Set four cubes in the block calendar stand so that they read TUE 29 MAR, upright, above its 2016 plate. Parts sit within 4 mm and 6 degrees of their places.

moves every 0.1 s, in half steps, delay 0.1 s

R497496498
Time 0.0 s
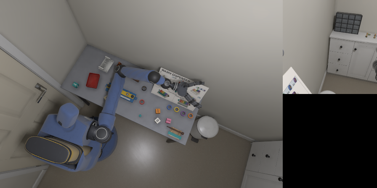C573 R611802344596515475475498403152t500408677i515590678m485590678e462861413

R497494498
R497490498e504498500
R497484498e503494499
R497476498e503486499
R497470498e503480499
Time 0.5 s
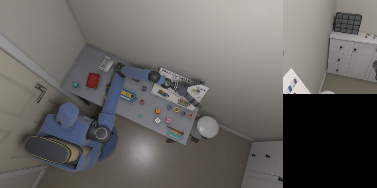C573 R611800344596515475475498403152t500408677i515590678m485590678e463859413

R497462498e503472499
R497458498e502466501
R498452499e503462499
R498446499e503458499
R497440498e503452499
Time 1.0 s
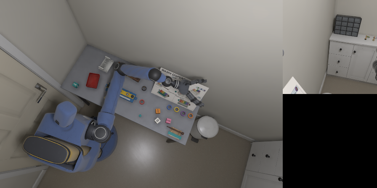C573 R611789344596515475475498403152t500408677i515590678m485590678e463850413

R497442498e503452499
R496446500e503456499
R496454500e503464499
R498460499e503472499
R498456499e503468499
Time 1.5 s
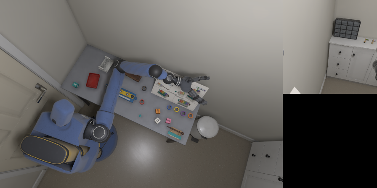C573 R611776344596515475475498403152t500408677i515590678m485590678e463836412

R497452498e503462499
R495454497e503464499
R497458498e503468499
R498454499e503464499
R497452498e503460499
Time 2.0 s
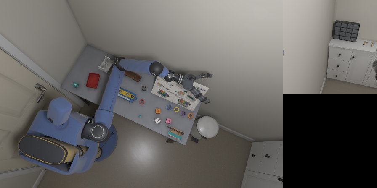C573 R611765344596515475475498403152t500408677i515590678m485590678e463826412

R497456498e503466499
R496454500e503466499
R496450500e503462499
R497448498e503458499
R497452498e503460499
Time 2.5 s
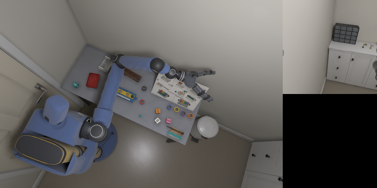C573 R611753344596515475475498403152t500408677i515590678m485590678e463814412

R497458498e503468499
R497458498e503468499
R497450498e503462499
R497448498e503458499
R497448498e503458499
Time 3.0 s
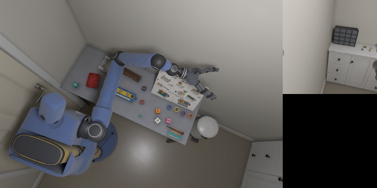C573 R611742344596515475475498403152t500408677i515590678m485590678e463802412

R497450498e503460499
R497452498e503462499
R497452498e503462499
R496450500e503460499
R494450499e503462499
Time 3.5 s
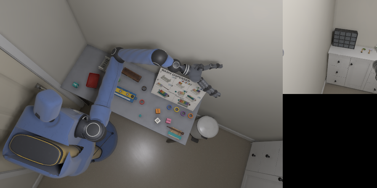C573 R611729344596515475475498403152t500408677i515590678m485590678e463790412

R495450497e503462499
R497450498e503460499
R497450498e503460499
R497450498e503462499
R497450498e506462499
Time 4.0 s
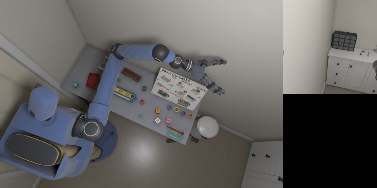C573 R611717344596515475475498403152t500408677i515590678m485590678e463777413

R497452498e503462499
R497454498e503462499
R495456497e503466499
R495462497e503472499
R497468498e503476499
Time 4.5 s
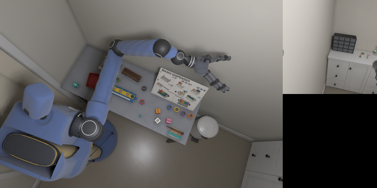C573 R611706344596515475475498403152t500408677i515590678m485590678e463766413

R497476498e503484499
R497482498e504492500
hold
hold
hold
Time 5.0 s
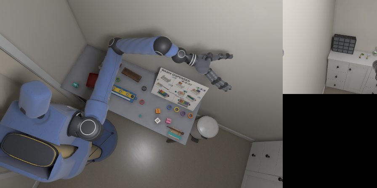C573 R611702344596515475475498403152t500408677i515590678m485590678e462761413

hold
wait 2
R495490497
R494482499e504494500
R496470500e503480499
R497458498e503468499
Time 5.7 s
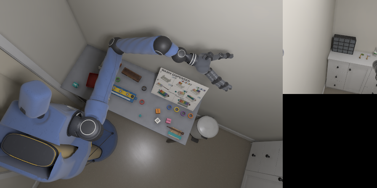C573 R611700344596515475475498403152t500408677i515590678m485590678e462760413

R495450497e503458499
R495444497e506456499
R497446498e506458499
R497448498e506458499
R497452498e503462499
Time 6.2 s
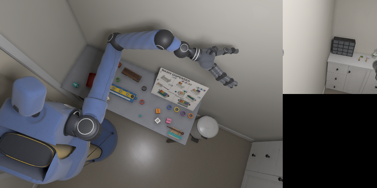C573 R611687344596515475475498403152t500408677i515590678m485590678e463748413

R496452500e503462499
R496454500e503466499
R495452497e506464499
R495452497e503460499
R495454497e503464499
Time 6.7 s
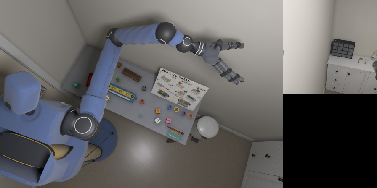C573 R611675344596515475475498403152t500408677i515590678m485590678e463736413

R497452498e506464499
R497450498e506462499
R497450498e506460499
R495454497e503464499
R495458497e503468499
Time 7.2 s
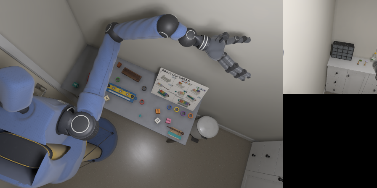C573 R611663344596515475475498403152t500408677i515590678m485590678e463724412

R494466499e502476501
R496478500e504490500
R497490498e504498500
hold
hold
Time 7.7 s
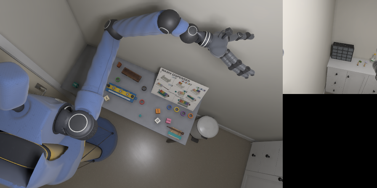C573 R611658344596515475475498403152t500408677i515590678m485590678e462717413

hold
hold
B499500501
B491501506
B479503515
B466504524
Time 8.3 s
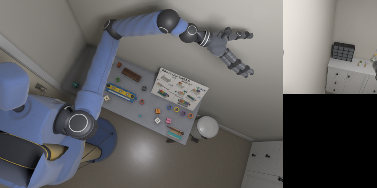C573 R610659346596515477477498403152t500408677i515590678m485590678e461717412

B455505532
B446506538
B440507542
B437507545
B437507545
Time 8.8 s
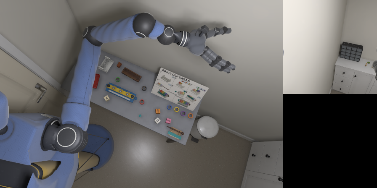C573 R587658350598515489490499401152t500408677i515590678m485590678e434716400

B440507542
B447506537
B456505531
B467504523
B481503514
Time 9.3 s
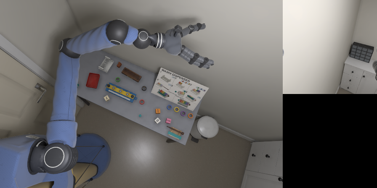C573 R564658354599515503503498400152t500408677i515590678m485590678e404717381

hold
hold
hold
R495492490
hold
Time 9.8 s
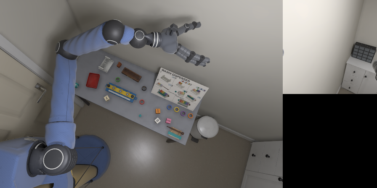C573 R562659357599515505505498400152t500408677i515590678m485590678e399718377

hold
hold
hold
hold
hold
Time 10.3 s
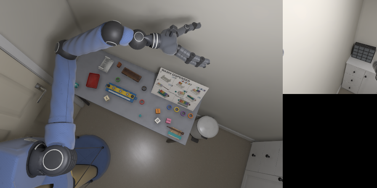C573 R562658355599515505505498400152t500408677i515590678m485590678e399717377

R495502492498504496500t500502500i500498500m500498500
R492510486495508492500t500511500i500489500m500489500
R490524482491514485500t500512500i500488500m500488500
R489536479486520477500t500511499i500489499m500489499
R490550475484524469500t500508499i500490499m500490499e483656478
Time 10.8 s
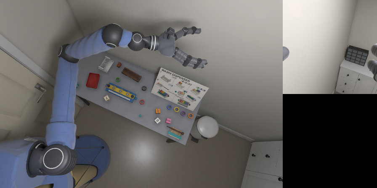C573 R561662353600508497497493400137t500419677i515579679m485579679e399727377

R489556472483522463500t500506500i500489500m500489500e461652469
R484556469482518461500t500506500i500488500m500488500e456644461
R484558464483512459500t500506500i500488500m500488500e465638455
R486558466484506462500t500507500i500488500m500488500e478632451
R488554469483500466500t500508500i500488500m500488500e505642442
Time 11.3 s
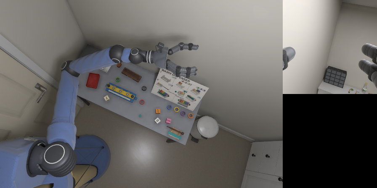C573 R558677346595475483479482404110t500430677i515562678m485562678e390762369

R489552472484496469500t500508500i500488500m500488500e524654430
R489554472483492471500t500509500i500488500m500488500e533656417
R489556472482488472500t500509500i500488500m500488500e535650406
R487558471483484475500t500510500i500489500m500489500e535644397
R486560470481482477500t500510500i500495500m500495500e528624402
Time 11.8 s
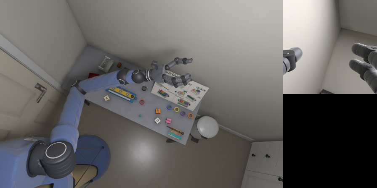C573 R556691339586450495479473406080t500442677i515545678m485545678e394799351

R486562470481478481500t500510500i500496500m500496500e519600413
R487564471481476486500t500512500e524596404
R487566471480476490500t500501500e535604383
R489570472483474494500t500507499i500492499m500492499e540606367
R489572472483472497500t500501500i500499500m500499500e541598361
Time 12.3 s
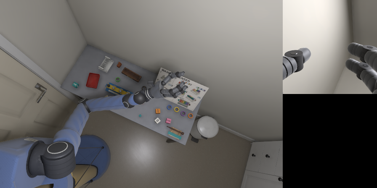C573 R553709333578441521494459409062t500454677i515539678m485539678e400827325

R489578472485470502500t500509499i500495499m500495499
R489580472485468505500t500503500i500503500m500503500
R488588474486468510500
R489596472488466516500
R489600472487466520500e528546336
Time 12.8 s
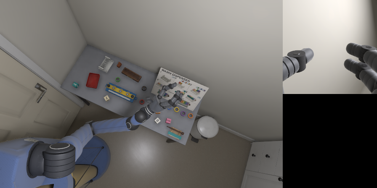C573 R550732327571449549521449417055t500460676i515538678m485538678e408850286

R490606470487466525500e528536334
R488612469486468531500e530526330
R489612468482470536500e537516330
R488612467480474540500
R487610468479478541500
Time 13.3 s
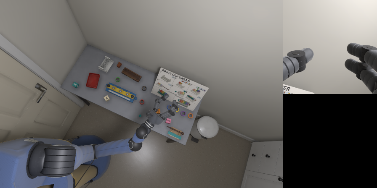C573 R548762320564475573556450434056t500460676i515538678m485538678e413858243

R484610469477482545500
R483610471475486548500e555478362
R482608472477492549500e558472380
R481608474476498551500e561468390
R478608475476502551500e564464401
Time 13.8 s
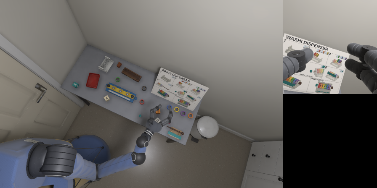C573 R543794313556516581581469450056t500460676i515538678m485538678e422855207

R479608473475508548500e560464417
R481608474475514544500e552470436
R485612472475518541500e541476453
R486612473476520535500
R485612474478522529500
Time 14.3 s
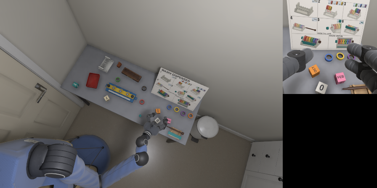C573 R539825305551553568583492445056t500460676i515538678m485538678e431848189

R484612473478524524500
R483612475479526522500
R483608478483526520500
R484596481489526517500
R484578483492524514500e432522549
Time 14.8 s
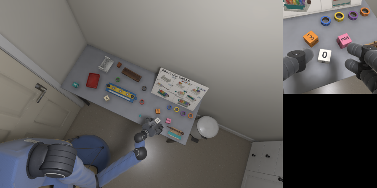C573 R535856298550573547570498428056t500460676i515538678m485538678e423850190

R487552490495518509500e442520556
R493528493497512505500e464514539
Re489504517
hold
hold
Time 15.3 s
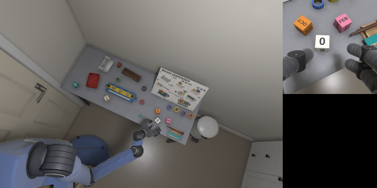C573 R533866296550578538561500421056t500460676i515538678m485538678e410853199

hold
hold
hold
R497496501
R496494500
hold
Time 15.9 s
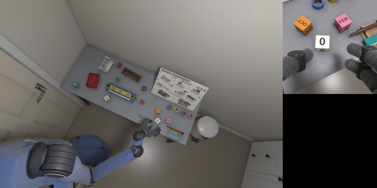C573 R533866296550578538561500421056t500460676i515538678m485538678e410853199

hold
hold
R501504506
R503510514500498500500
R505516522
R509520527500498500500
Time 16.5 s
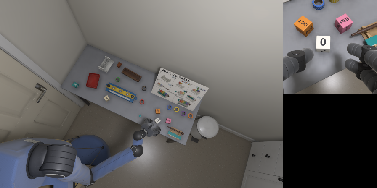C573 R533867297550578539561500421056t500460676i515538678m485538678e410854200

R514536530500498500500
R519550533501496498500
R522558530501498498500e511496486
R521556523e517494484
R518548516t500503500i500498500m500498500
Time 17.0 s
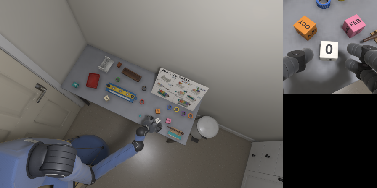C573 R538878306548578540563500422056t500460676i515538678m485538678e411854201

R514538511
R507524507
R502512504t500509498i500493499m500493499
R500504500t500501500i500499500m500499500
Rt500507499i500495500m500495500
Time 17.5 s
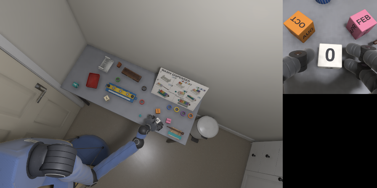C573 R542888309549578540563500422049t500464676i515536677m485536677e413853199

Rt500497501i500500501m500500501
Rt500502501i500497501m500497501
Rt500503501i500496500m500496500
Ri500495500m500495500
Rt500505500i500495500m500495500
Rt500501500i500499500m500499500
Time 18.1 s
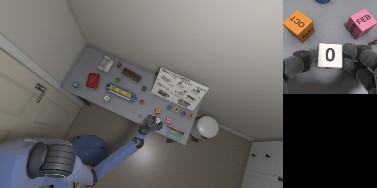C573 R542888309549578540563500422038t500470677i515530678m485530678e413853199

Rt500507498i500496499m500496499
Rt500514495i500491497m500491497
Rt500518494i500487496m500487496
Ri500487496m500487496
Ri500486496m500486496
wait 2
R498478499
R498458499
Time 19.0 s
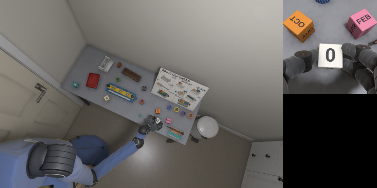C573 R542888309549578540563500422034t500472676i515529678m485529678e413853199

R496436502e514508530
R495424509e519510545
R488428523499498502500e520512559
R476446542497496501500e517512567
R462466568496494502500e515510559
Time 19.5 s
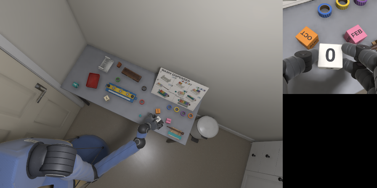C573 R541873311549577540563500423034t500472676i515529678m485529678e415855207

R451484590498492503500e520506543
R444492602498492503500
R441494607496490502500
R440494609496490502500e549498523
R440492609499490502500e557498526
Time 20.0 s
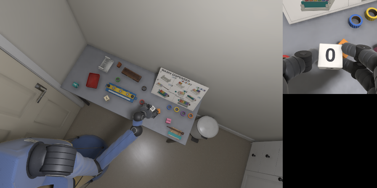C573 R528868335545580541568499427034t500472676i515529678m485529678e422856215

R438492608499490502500e551498539
R440492609499490502500e545498556
R439492610500490504500e542498566
R439492610500490504500e534498575
R438492608499488502500e522498582
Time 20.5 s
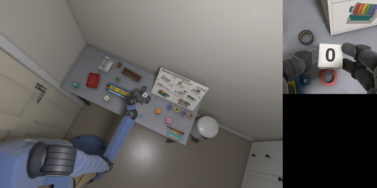C573 R512867364540582542574498433034t500472676i515529678m485529678e440854223

R438492608499488502500e515500589
R438490608500490504500e513498593
R440490609500490504500e508494594
R440490609499490502500
R438492608498490503500
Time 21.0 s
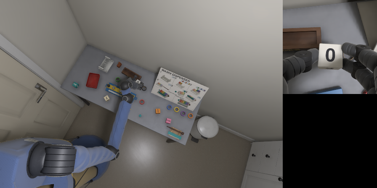C573 R497866394534583543580499440034t500472676i515529678m485529678e449852245

R441492602500490504500
R444494595501490503500
R456504574502492501500
R467518553502494501500
R483534527e514492516
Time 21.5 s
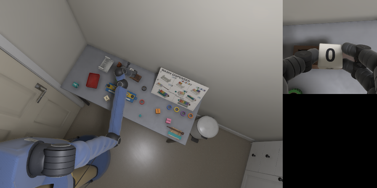C573 R482866420529585544584499446034t500472676i515529678m485529678e452848266

R493542507502498501500e517494499
R497540498e515498491
R498528496e510498492
R498514496e504500498
Re499500502
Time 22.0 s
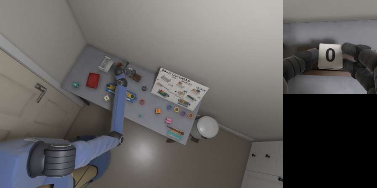C573 R480876424528585545585499448034t500472676i515529678m485529678e456847267

hold
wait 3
R499496497
hold
hold
hold
